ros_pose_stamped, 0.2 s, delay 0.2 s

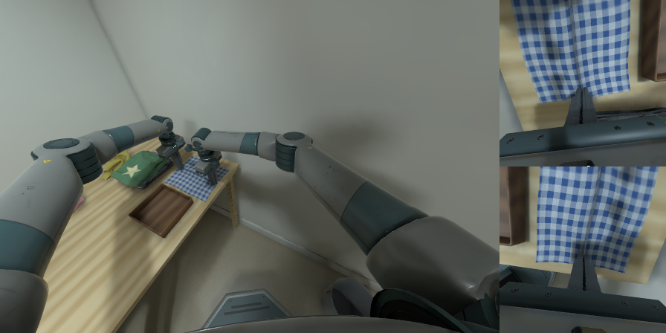R 657 109 13, 0 0 -100, 84 -54 0, 2. L 775 288 13, 0 0 -100, -85 53 0, 2. Base. Camera 135 -7 661, 68 -8 -73, -11 -99 0
right_pose: {position: {x: 0.6571, y: 0.1092, z: 0.0135}, orientation: {x: 0.876, y: 0.482, z: 0.002, w: 0.000}}
right_gripper: {position: 0.0021}
left_pose: {position: {x: 0.7750, y: 0.2884, z: 0.0134}, orientation: {x: -0.483, y: 0.876, z: -0.002, w: 0.000}}
left_gripper: {position: 0.0021}
base: {forward: 0.0000, left: 0.0000, turn_left: 0.000}

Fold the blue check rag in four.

right_pose: {position: {x: 0.6576, y: 0.1088, z: 0.0451}, orientation: {x: 0.877, y: 0.480, z: 0.000, w: -0.001}}
right_gripper: {position: 0.0030}
left_pose: {position: {x: 0.7750, y: 0.2884, z: 0.0446}, orientation: {x: -0.483, y: 0.876, z: 0.002, w: 0.001}}
left_gripper: {position: 0.0030}
base: {forward: -0.0001, left: 0.0000, turn_left: -0.001}
